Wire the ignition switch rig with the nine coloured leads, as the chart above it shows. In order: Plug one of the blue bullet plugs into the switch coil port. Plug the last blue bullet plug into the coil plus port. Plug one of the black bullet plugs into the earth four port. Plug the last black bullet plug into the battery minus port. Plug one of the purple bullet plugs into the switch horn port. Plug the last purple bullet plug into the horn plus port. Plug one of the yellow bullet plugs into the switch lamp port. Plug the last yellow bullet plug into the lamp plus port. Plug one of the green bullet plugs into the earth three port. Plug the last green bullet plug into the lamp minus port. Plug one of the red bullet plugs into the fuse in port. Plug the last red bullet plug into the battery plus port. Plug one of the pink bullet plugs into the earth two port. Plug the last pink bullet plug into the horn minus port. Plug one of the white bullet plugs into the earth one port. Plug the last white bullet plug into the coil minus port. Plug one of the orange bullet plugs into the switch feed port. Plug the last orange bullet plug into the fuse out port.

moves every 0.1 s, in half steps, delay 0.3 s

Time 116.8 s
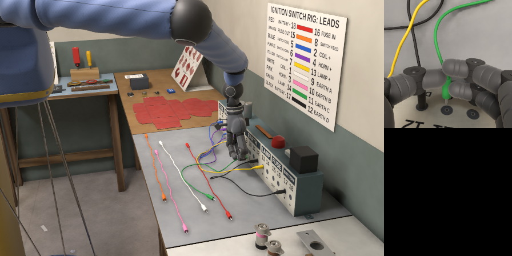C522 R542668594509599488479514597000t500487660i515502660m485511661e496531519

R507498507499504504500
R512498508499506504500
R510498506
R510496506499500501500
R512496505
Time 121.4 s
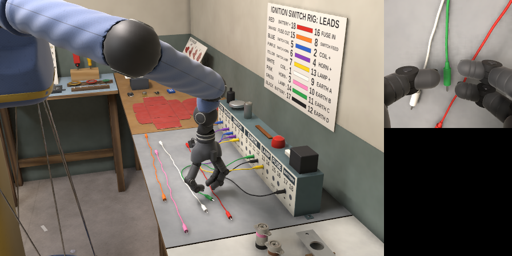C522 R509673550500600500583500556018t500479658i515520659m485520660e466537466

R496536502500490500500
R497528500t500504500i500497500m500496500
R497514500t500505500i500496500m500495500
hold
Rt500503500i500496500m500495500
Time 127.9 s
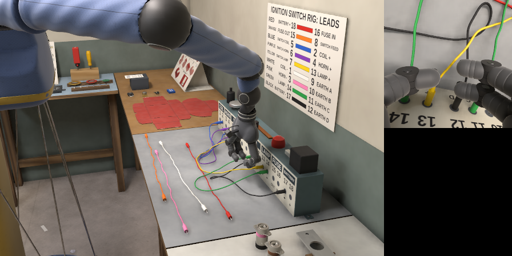C522 R540660576496599515447485583018t500479659i515520660m485519660e483527488

R431500610496450496500
R433498609496450496500e536498598
R433500609496450496500e533496604
R434500610496450496500e529498609
R433500609497450495500e525498610
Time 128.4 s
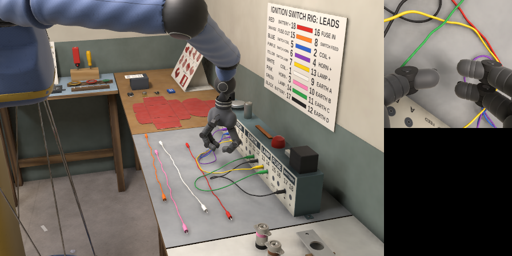C522 R523661605494600507413491549019t500478659i515520660m485520660e494525510

R434502607498452496500e519500608
R435510603498454496500e513506608
R443526591500460494500e509520601
R449542575501466496500e504532586
R460550550500476497500e501538559
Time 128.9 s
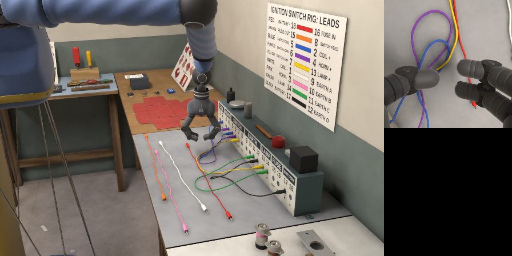C522 R505662633497600501400497506019t500478659i515520660m485520660e501523539

R476534533500486497500e499526537
R487520515501494499500e498518520
Re499510504
hold
hold
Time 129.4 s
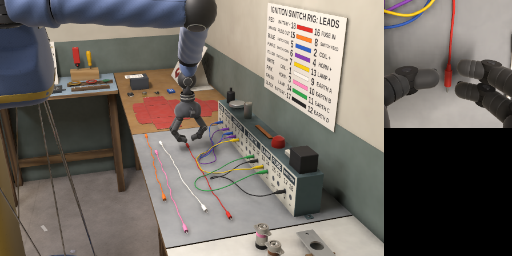C522 R494672650500600499402500478019t500478659i515520660m485520660e502529560

R500512500500502500500
R499530499500504500500
R499534499
R497528500t500505500i500496500m500496500
R497516500t500506500i500495500m500495500
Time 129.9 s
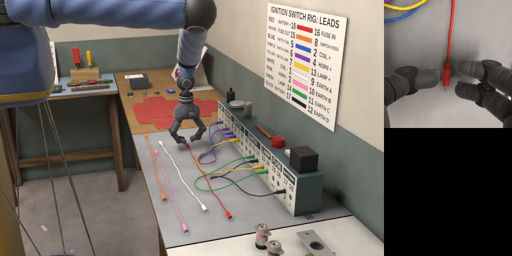C522 R494674651500600500402500478019t500478659i515520660m485520660e502531560

Ri500495500m500495500
R499496501t500504500i500495500m500495500
Rt500503500i500495500m500495500
Rt500503500i500495500m500495500
Rt500498500i500495500m500500499
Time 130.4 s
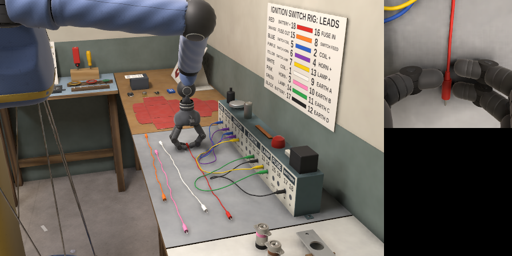C522 R494681651500600500402500479009t500484659i515515660m485515660e501535561

Ri500495500
Ri500494499m500501499
Ri500494500
Rt500502499i500499499
Rt500505498i500498498m500497499
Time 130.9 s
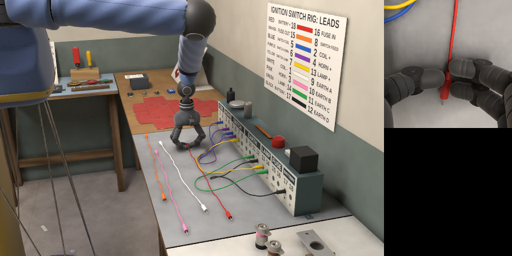C522 R494681651500600500402500479005t500484659i515509661m485513660e501535561

R497494500t500506498m500496499
R493472499500502500500t500505498i500497498
R484450494500506500500m500496498
R455438476500516500500t500505498m500496498e503466463
R424440456500528500500i500496499m500495498e501472450
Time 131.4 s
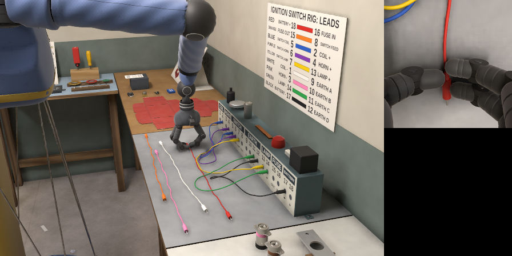C522 R494680651500600500402500479002t500485658i515506660m485513660e501535561

R419446431500536500500t500506497i500496498e498482424
R432456410501538501500m500494498e492490407
R457476392501538501500t500507496i500495497m500493497e486496386
R479486382501536501500e478494374
R493494376500536503500t500508495i500494497e471498361
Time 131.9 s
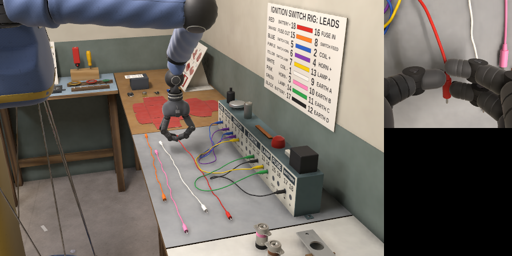C522 R481666641501600501400501498000t500486659i515505660m485513660e502528549

R497496374499536501500m500492496e463500360
R498498375500536500500t500509495i500494497e454500365
R499496378500534500500e448492366
R504498378500534500500
R511498376500534500500
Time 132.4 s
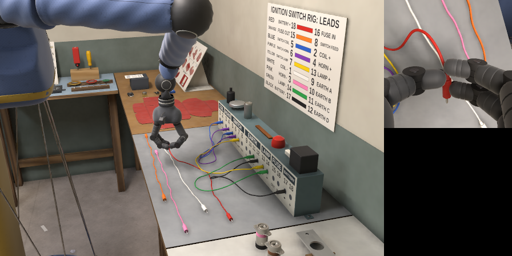C522 R476663610501600502405500531000t500486659i515504659m485513660e496526516

R518496377500534500500e422494371
R524496380499536499500e421492379
R533496385500536497500e417492392
R540498386500534497500e418490400
R549496388500534500500
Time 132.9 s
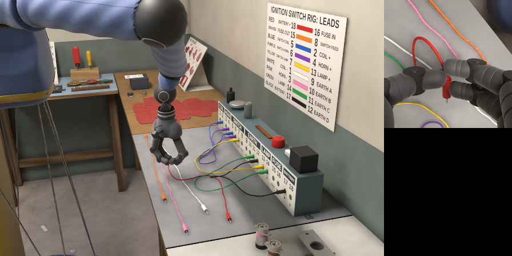C522 R478663577502600503420499559000t500486659i515504659m485513660e478525480

R557496393500534500500
R572494406499534499500
R589494424497532497500e476494476
R605494454499526499500t500510495i500494497m500491496e507494507
R618494482500520497500t500511493i500493496m500489495e531492528
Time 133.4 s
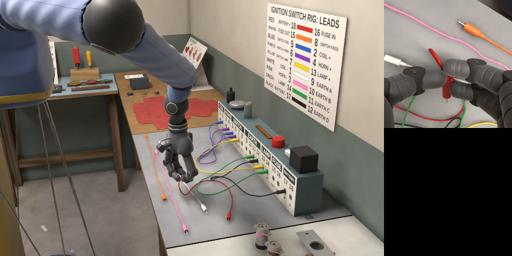C522 R491662546503600503443499582000t500486659i515504659m485513660e457523455

R621494506498516496500t500509495i500495497m500491496
R622494520497514497500t500510494i500494497
R621494527499512499500t500512493i500493496m500489495e566506570
R615496527500512497500t500513492i500491495m500487494e561502570
R603506522500514497500t500515490i500490494m500486493
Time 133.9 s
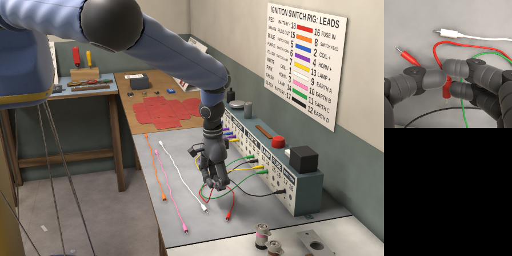C522 R519662535505600502463499593000t500487659i515503659m485512661e460521458

R586520520498514496500t500517488i500489493m500484491
R563528516498512496500t500519487i500488492m500483490
R543526512500510497500
R519514506
R503502503i500488492
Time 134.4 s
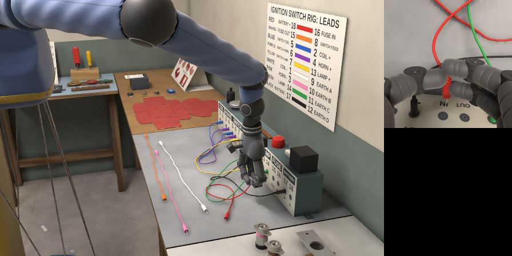C522 R548664541505600501474500597000t500487659i515502659m485512661e476523476

Rt500517488i500489493m500484491
Rt500514491i500491495m500486493
Rt500511493i500494497m500489495
Rt500509494i500495497m500490496
hold
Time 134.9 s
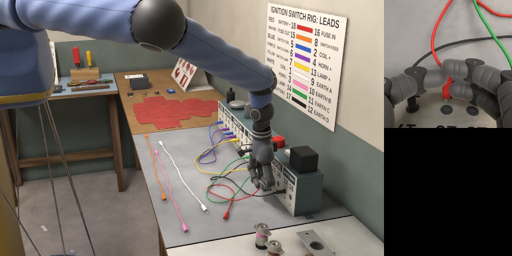C522 R555668543505600501479500598000t500488660i515501659m485512661e479526481

R500498503500500497500t500510494
R504498504501500493500
R509498505501500493500
R509496505
R510496506
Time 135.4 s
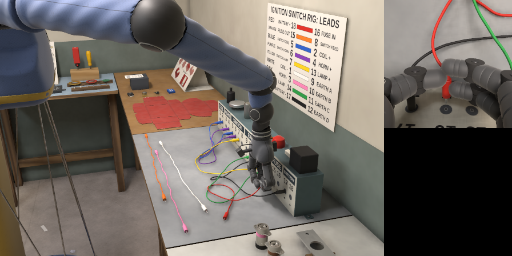C522 R555668543506600501479500598000t500487660i515502660m485512661e479526480

R512496505
R514496505e509500516
R516494506t500511493i500494496m500490495
R519494506t500513492i500492495m500488494
R519496506t500514490i500491494m500487493
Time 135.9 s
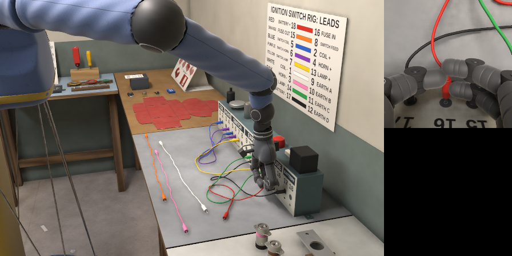C522 R558668544509600502479500598000t500487660i515502660m485512661e479527481

R516494506t500516489i500490493m500485492
R512496505t500517488i500489493m500484491
R504496501t500519487i500487492m500483490
R497496500501500499500
R494496500
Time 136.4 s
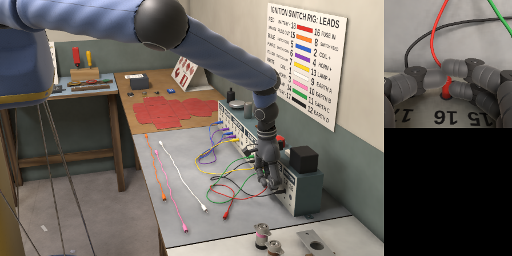C522 R561668544509600502478500598000t500487660i515501659m485512661e481527484

hold
hold
Ri500488492
R496492502t500512491i500496495m500490493
R489474498500508500500t500500496i500510499m500500497
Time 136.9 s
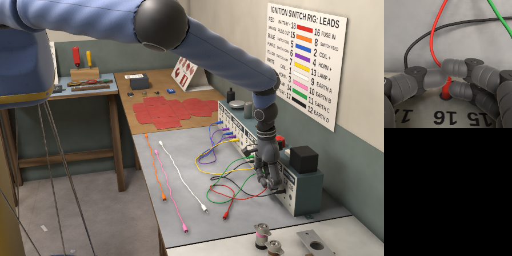C522 R561668544509600502478500598000t500488660i515501660m485512661e480527483

R474456493500520500500t500492499i500518501m500507499
R457456486499542501500t500491499i500518501m500508499e481486473
R445472481500564503500t500491501i500512501m500508501
R446490479500574503500t500496500i500505500
R453498477499578504500t500499500i500501500m500501500
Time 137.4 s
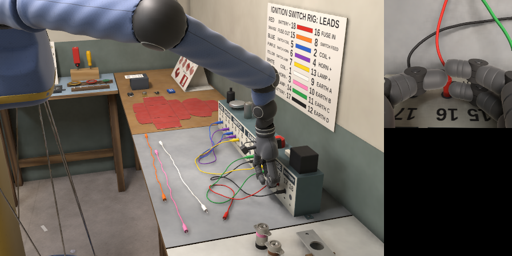C522 R558663543510600501489500599006t500485658i515512659m485514659e477524478

R460498478502580504500e489514485
R463498481502578504500
R463496481503578503500
R462498480503578503500
R463502478503578503500e482516478
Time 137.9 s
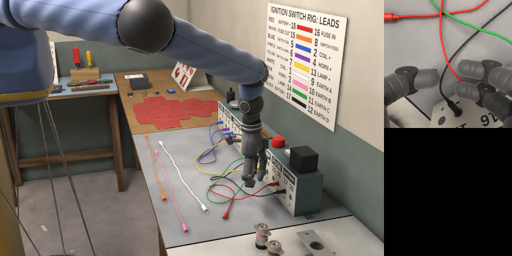C522 R546661538506600497549500587019t500478659i515520660m485520660e473526472

R465504477503578503500e480514477
R463506478503578503500e476518476
R459512477503578500500e471516472
R454528473503574500500
R450540472503564500500
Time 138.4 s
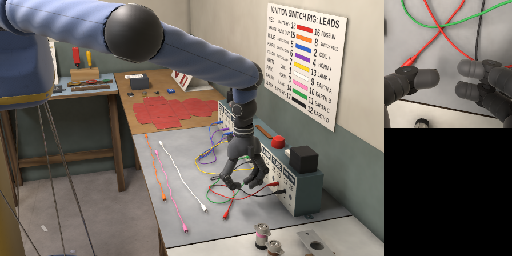C522 R537662532502600497594499533019t500479659i515520660m485520660e467530465

R457540476503544500500
R466536484501524499500
R480520493500510500500
R490506499
hold
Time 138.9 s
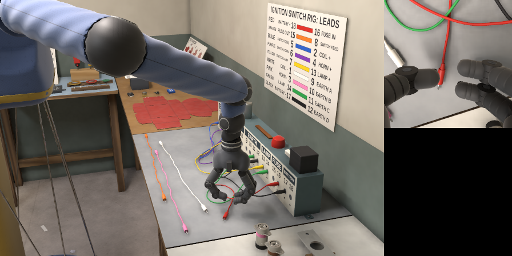C522 R526670525500600500596500474019t500479659i515520660m485520660e458535457

hold
R501512501501506499500
R503526503501512499500
R501532501
R499526501500504500500t500505500i500496500m500496500e511512512
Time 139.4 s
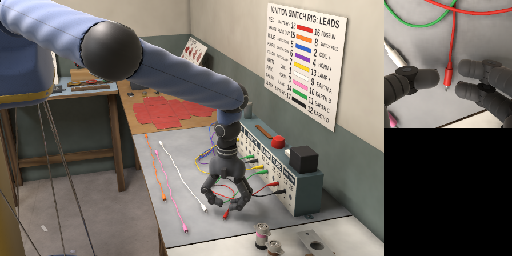C522 R524673523500600500595500469019t500479659i515520660m485520660e457536456

R499514501t500506500i500495500m500495500
Rm500495500
Rt500504500i500495500m500495500
Rt500503500i500495500m500495500
Rt500503500i500495500m500495500
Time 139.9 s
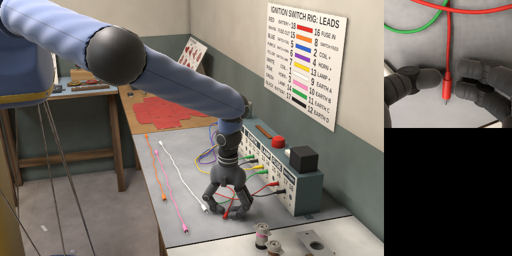C522 R525681524500600500593500464013t500482659i515517660m485517660e459539458

Rt500498499i500495500m500500499
Rt500498499i500495500
Ri500495500
Ri500495500
Ri500495500
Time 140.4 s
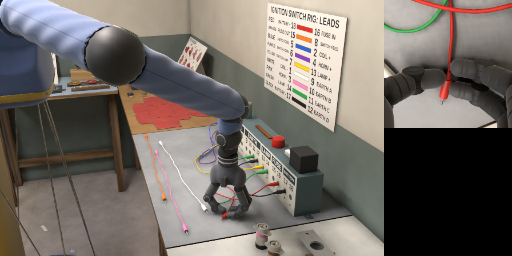C522 R525680524500600500593500464004t500485659i515511660m485513661e458539458

Rt500504498i500498498m500498499
R499492501499498499500
R501470501499492499500t500504499i500499498m500497499
R506444502499482499500
R517432502498458496500t500503499m500497499
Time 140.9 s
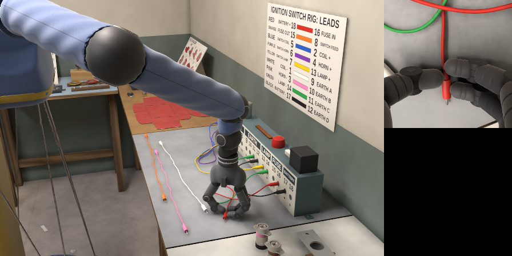C522 R525681524500600500593500464003t500484658i515505660m485514660e458539458

R527436500497434495500t500504498i500498499m500496499e503466497
R533446500497422495500i500497499
R535458499497420495500t500505498
R537470498500420494500i500496499m500495498
R535478497501420493500t500506497i500496498e500488500
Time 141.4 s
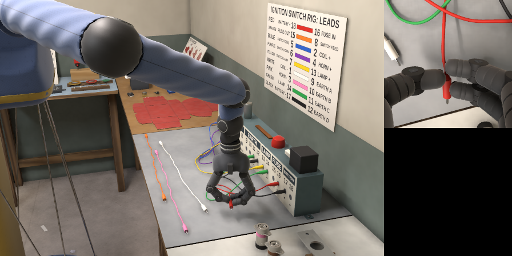C522 R528668523504600499600496493001t500486658i515505659m485513660e457533456

R532486497501420493500t500507496i500495497m500494497e499488499
R532490497504420493500m500493497e500490500
R532494497504418493500t500508496i500495497e501496501
R537494495505418494500i500494497e507494507
R535498497507420495500t500509495m500492496e515498513
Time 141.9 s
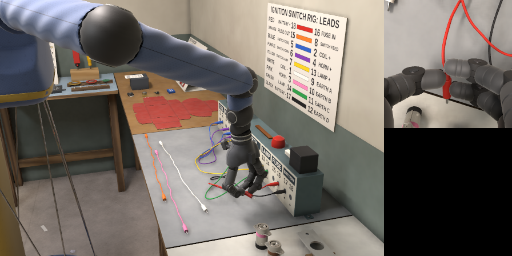C522 R539661523509599504573490567000t500486658i515505659m485513660e457528456

R538500496507420495500e524500521
R545508497507424495500t500510494i500493496m500491495e538500536
R547520499505434497500
R547524501504456498500t500511494i500492496m500490496
R541524505501476499500i500492495m500490495
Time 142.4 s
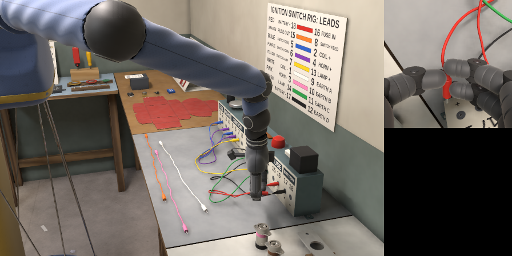C522 R549661522507599515515484598000t500487659i515504660m485513660e460526458

R524514503
Rt500512492i500491494m500488494
hold
Rt500513491
hold
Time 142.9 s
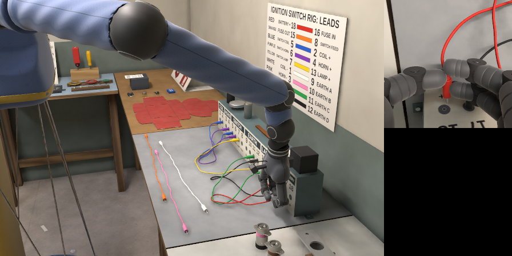C522 R560668522501598520479481596000t500487659i515504660m485513661e469528468

Rt500514491i500490494m500487493
R499498501
R503498500501502496500
R507498501502502494500t500516490i500489493m500486492
R507498501501502496500
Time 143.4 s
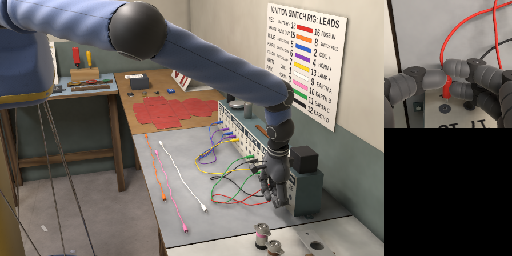C522 R560668522502598520479481596000t500487659i515503660m485513661e469528468

R509498505t500516489i500488492m500485492
R512496505
R513496506t500517488i500487492m500484491
R513494506
R516494506
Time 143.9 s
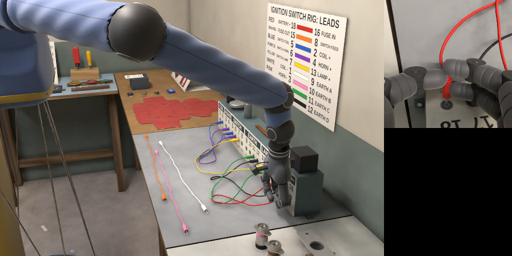C522 R562668522505598521480481596000t500487659i515503660m485513660e469529468

R519494506
R519494506
R516492506
hold
R503494503
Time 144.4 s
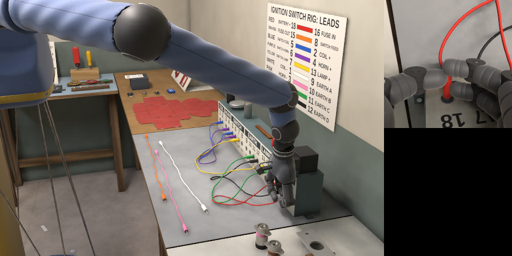C522 R565668522505598520480481596000t500487659i515503660m485513661e471530471

R496494502
R494494500
hold
hold
hold
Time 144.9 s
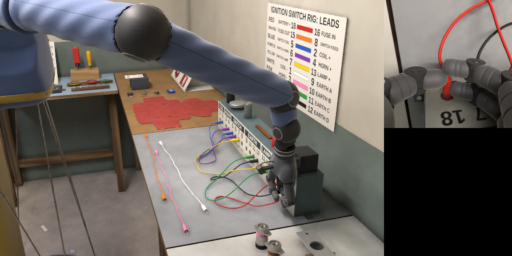C522 R566668523505598521480481596000t500487659i515503660m485512661e471530471

Rt500516489i500489493m500485492
R496492502t500507495i500500497m500494496
R487474499500506500500t500495500i500512500m500504499
R471456496497514500500t500491500i500516500m500507499e479480476
R440456489494536500500t500491500i500516501m500509500e462478453
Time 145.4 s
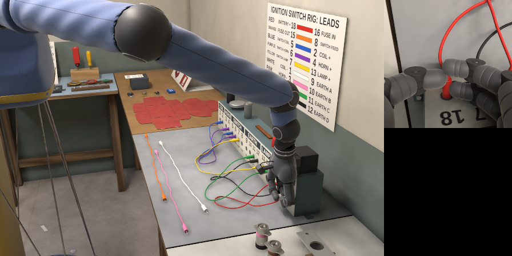C522 R566668523505598521480481596000t500487659i515503660m485512661e471530471

R411470485492558503500t500494500i500509501m500506501
R390488482492568506500t500499499m500502500
R381496480492570506500
R380502479493568507500e445508451
R378504480495566509500e449500458
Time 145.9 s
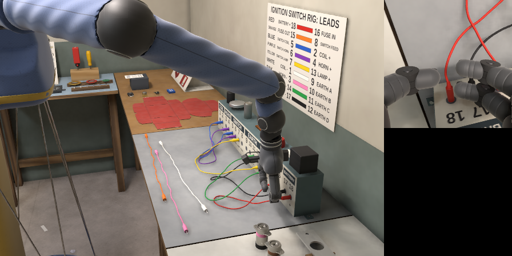C522 R555661520509598515505484599019t500478660i515519660m485520660e462525460

R378502480495564509500
R377502479496564510500
R378504477498564511500
R383512479498560511500
R397530481499550510500
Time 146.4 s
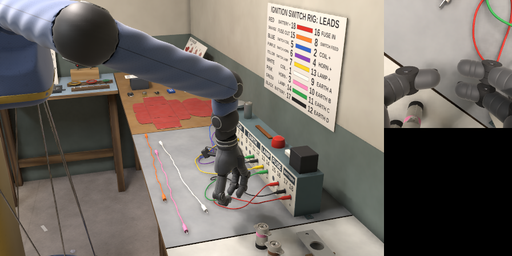C522 R524661515509600504563492577018t500479658i515520660m485520660e446526446

R414546485499538507500e475510486
R439546491500526506500
R460536497500514503500
R479520497
hold
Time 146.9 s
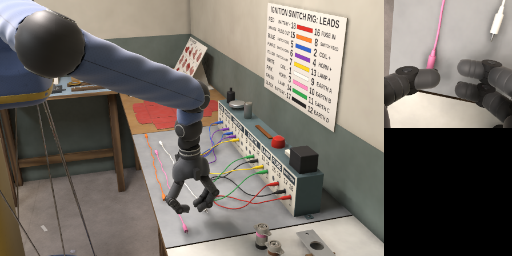C522 R495668509502600500592499538018t500479658i515520660m485520660e433529438

hold
hold
R500512503500512500500
R503526505500522500500
R500532506501516501500
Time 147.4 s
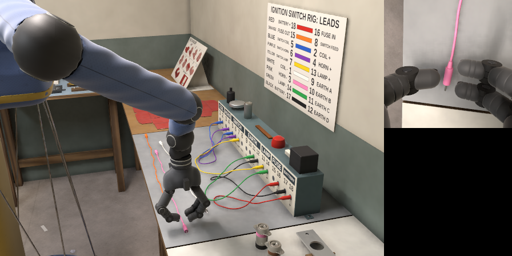C522 R490673508500600500595500532018t500479658i515520660m485520660e432530437

R499528504500508500500t500505500i500496500m500496500
R497516500t500506500i500495500m500495500
R499502501i500495500
Rt500504500i500495500m500495500
Ri500495500m500495500
